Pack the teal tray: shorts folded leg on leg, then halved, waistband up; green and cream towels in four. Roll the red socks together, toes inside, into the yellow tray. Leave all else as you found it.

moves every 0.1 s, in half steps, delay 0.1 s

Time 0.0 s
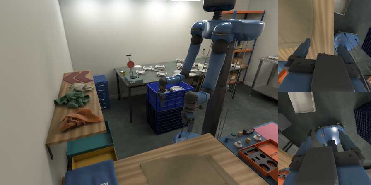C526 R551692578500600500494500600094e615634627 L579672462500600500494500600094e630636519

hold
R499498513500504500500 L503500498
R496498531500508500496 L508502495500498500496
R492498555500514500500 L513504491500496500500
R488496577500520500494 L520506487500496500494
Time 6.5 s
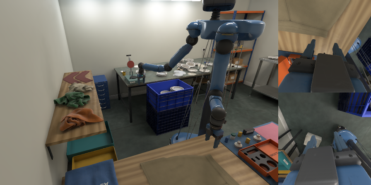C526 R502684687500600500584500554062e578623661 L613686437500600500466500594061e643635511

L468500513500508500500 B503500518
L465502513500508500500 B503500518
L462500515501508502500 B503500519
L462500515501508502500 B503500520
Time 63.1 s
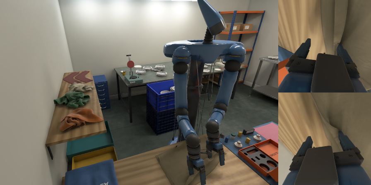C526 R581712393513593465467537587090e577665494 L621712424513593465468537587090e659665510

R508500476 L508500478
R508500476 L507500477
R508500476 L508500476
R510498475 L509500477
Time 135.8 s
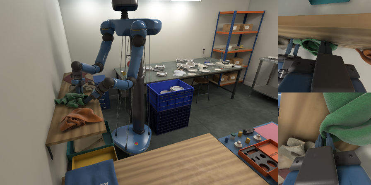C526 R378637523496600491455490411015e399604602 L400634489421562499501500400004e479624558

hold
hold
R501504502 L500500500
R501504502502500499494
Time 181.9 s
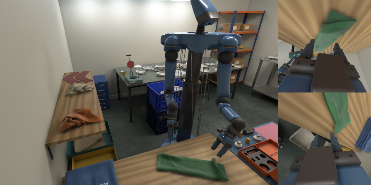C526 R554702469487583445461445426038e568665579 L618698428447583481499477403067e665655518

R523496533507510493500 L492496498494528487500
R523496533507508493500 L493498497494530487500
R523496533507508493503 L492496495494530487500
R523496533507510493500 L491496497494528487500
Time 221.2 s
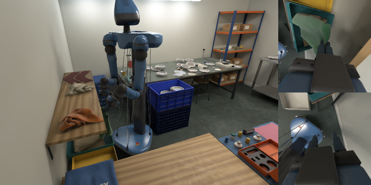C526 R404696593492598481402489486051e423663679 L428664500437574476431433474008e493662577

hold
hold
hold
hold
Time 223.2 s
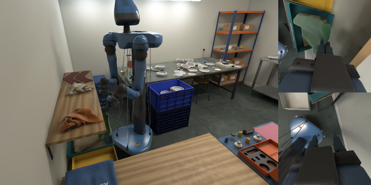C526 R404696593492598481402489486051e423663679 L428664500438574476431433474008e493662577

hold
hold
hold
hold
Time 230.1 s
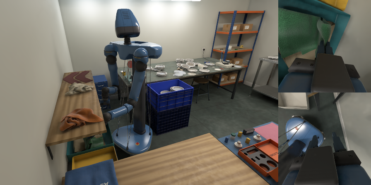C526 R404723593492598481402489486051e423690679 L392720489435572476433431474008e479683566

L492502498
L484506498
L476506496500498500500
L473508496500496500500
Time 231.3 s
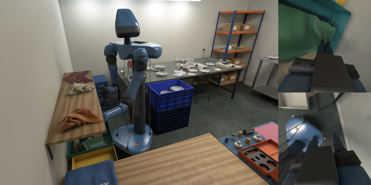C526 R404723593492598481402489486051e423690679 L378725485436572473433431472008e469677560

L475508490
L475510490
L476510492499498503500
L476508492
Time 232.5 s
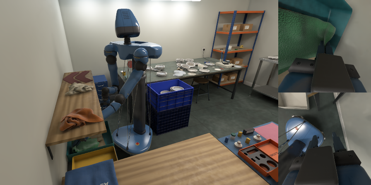C526 R404723593492598481402489486051e423690679 L363731480437572471434431470008e454662549

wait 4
L498500501
hold
hold
hold
L503490501499500503500
L506476501497502507500
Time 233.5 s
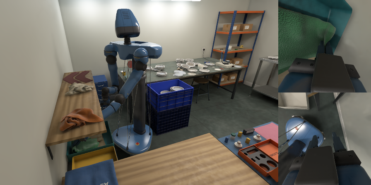C526 R404723593492598481402489486051e423690679 L363731480437572471434431470008e454662549

L509462499496502512500
L509454499497502514500
L510450501494502513500
L507448500494502513500
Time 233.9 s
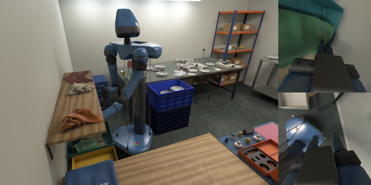C526 R404723593492598481402489486051e423690679 L364724480432567471439426473008e459668553

L504448500495502515500
L501446497495502515500
L501448497494502513500
L498448497494502513500
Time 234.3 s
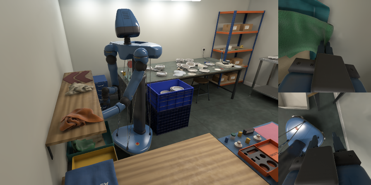C526 R404723593492598481402489486051e423690679 L366712480425559469446419477008e464673556

L498448497496502512500
L498446497496502512500
L499448498496502512500
L498448497494502513500
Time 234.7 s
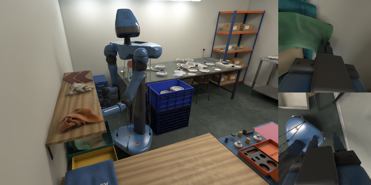C526 R404723593492598481402489486051e423690679 L365701479420551468453414481008e466674557

L496446498494502513500
L496448498496502512500
L498458497497502509500
L498470497497502507500
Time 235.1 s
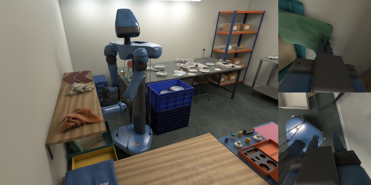C526 R404723593492598481402489486051e423690679 L365689478415542468461409485008e467674557

L497486499
L498494501499500503500
hold
hold
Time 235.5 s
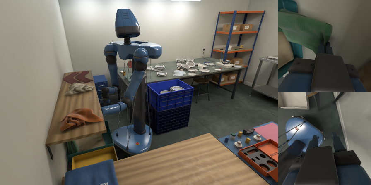C526 R404723593492598481402489486051e423690679 L364685478414539468464408486008e467674556

hold
hold
hold
hold
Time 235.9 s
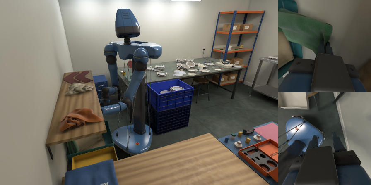C526 R404723593492598481402489486051e423690679 L364685478414539468464408486008e467674556

hold
hold
hold
L502506499
L503514501
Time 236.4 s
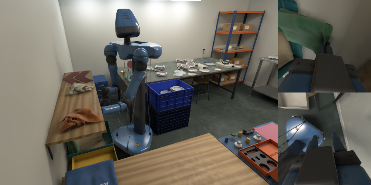C526 R404723593492598481402489486051e423690679 L364685478414539468464408486008e467674556

L504524500499500498500
L506530501500500496500
L508532502
L511532502502500496500
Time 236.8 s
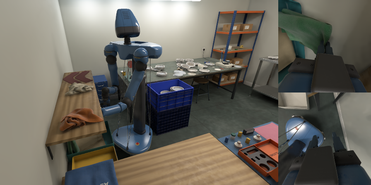C526 R404723593492598481402489486051e423690679 L365690478414540468462409486008e468675557

L515530505503500493500
L518526505501500494500
L520526506501500494500
L523526507503500493500
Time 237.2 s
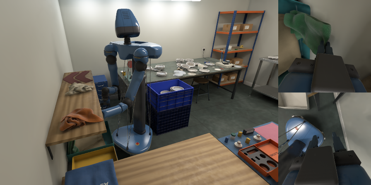C526 R404723593492598481402489486051e423690679 L368697479416544468459410485008e469676558

L523524507503500493500
L523524507501500494500
L523524509503500493500
L523524509503500493500
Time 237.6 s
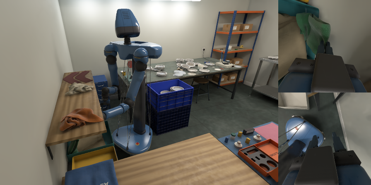C526 R404723593492598481402489486051e423690679 L373703480418548469455413483008e472678560

L522524508501500494500
L522526508503500493500
L522524508503500493500
L524522508503500493500
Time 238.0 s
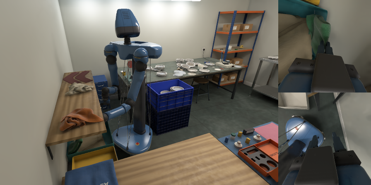C526 R404723593492598481402489486051e423690679 L378709482420553470451415481008e475680562

L524524508503500493500
L524524508501500494500
L524522508500500493500
L525522510502500492500
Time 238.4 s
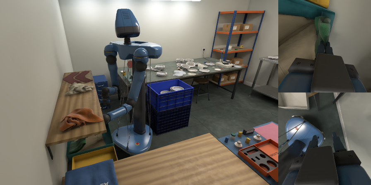C526 R404723593492598481402489486051e423690679 L383714484423557471447418480008e477682564

L524522508503500493500
L524522508503500493500
L525522510503500493500
L525522510503500493500
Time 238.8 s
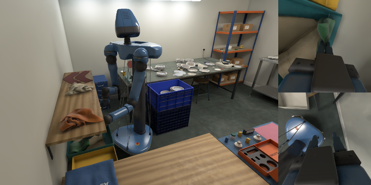C526 R404723593492598481402489486051e423690679 L389719486426561472443421479008e480683567

L525520510502500492500
L527520509503500491500
L527520509503500491500
L525520510502500492500
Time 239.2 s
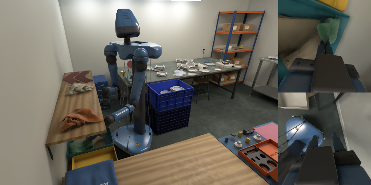C526 R404723593492598481402489486051e423690679 L394724488430566473438425477008e482685569

L525520510503500493500
L527520509505500492500
L523514509503500493500
L516510506501500494500
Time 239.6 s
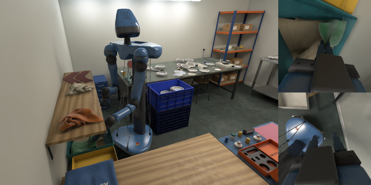C526 R404723593492598481402489486051e423690679 L400728490433570475434429475008e484686571

hold
L503502501
hold
hold
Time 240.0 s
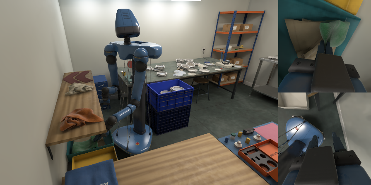C526 R404723593492598481402489486051e423690679 L402730491435572475433431475008e485686572

hold
L504494502501500497500
L507490503501500494500
L510488505503500491500
L516486506505500490500
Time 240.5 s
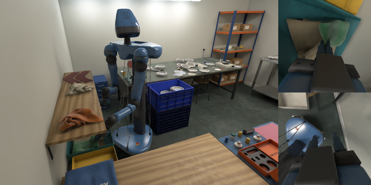C526 R404723593492598481402489486051e423690679 L403729491436573476431432475008e485686572

L519486507504500488500
L522490508505500485500
L523494509506500487500
L525500510506500487500
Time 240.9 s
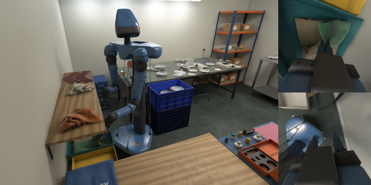C526 R404723593492598481402489486051e423690679 L407726493443580478425439472008e485686572

L527504509505500485500
L524504508506500487500
L524506508504500488500
L523508509504500488500
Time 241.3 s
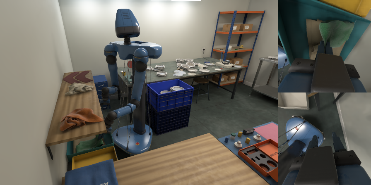C526 R404723593492598481402489486051e423690679 L413727495451586482420448470008e485686572

L519508507503500491500
L512506504503502493500
hold
L501500502
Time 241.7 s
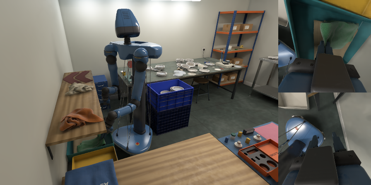C526 R404723593492598481402489486051e423690679 L417728497457589484417454469008e486686572

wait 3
R500498500
R500490500e500492500 L502492499e501492502
R500478500e500478500 L502476499e501478502
R500464500e500464500 L500462500e500466500
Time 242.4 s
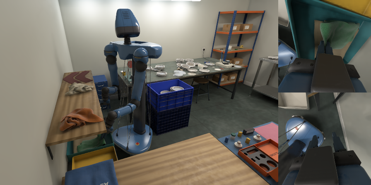C526 R404722593492598481402489486051e423689679 L417728497457589485416455469008e486686572

R500452500e501460497 L501452502e500460500
R500448500e500460496 L501448502e500460500
R500456500e499460498 L500456500e500460500
R500460500e500460500 L499458498e500460500
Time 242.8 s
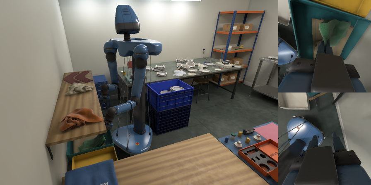C526 R404712593492598481402489486051e423681678 L417718497457589485416455469008e486677572

R501462502e501460502 L500460500e500460500
R501462502e501460502 L500460500e501460502
R500460500e500460500 L501462502e501460502
R500460500e500460500 L500460500e501460502
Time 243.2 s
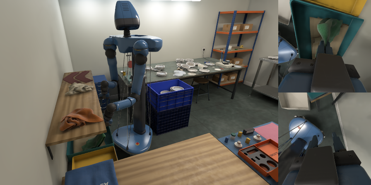C526 R404703593492598481402489486051e423672679 L417709497457589485416455469008e486668572

R500466500e501460502 L500466500e501460502
R500480500e502466506 L500480500e502468503
hold
hold
